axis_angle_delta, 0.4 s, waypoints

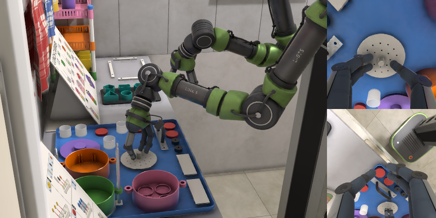R 316 -260 124, 0 0 -100, -76 64 1, 21, tips 0 -20 145, 12 19 146, -12 19 146. L 505 -25 39, 0 0 -100, 71 70 0, 34, tips 0 26 145, 12 -25 146, -12 -25 146. Base. Camera 660 1103 761, -18 -87 -45, -98 19 2

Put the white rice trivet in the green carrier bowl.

right position: 0.0 0.0 0.0; gripper: 2.2; thumb: 0.0 0.0 0.0; index: 0.0 0.1 0.0; middle: 0.0 0.1 0.0
left position: 0.0 0.0 -0.4; rotation: -0.55 -0.75 -0.37 0.1; gripper: 2.6; thumb: 0.0 -0.5 0.0; index: 0.0 0.4 0.0; middle: 0.0 0.4 0.0
base: 0.0 0.0 0.0
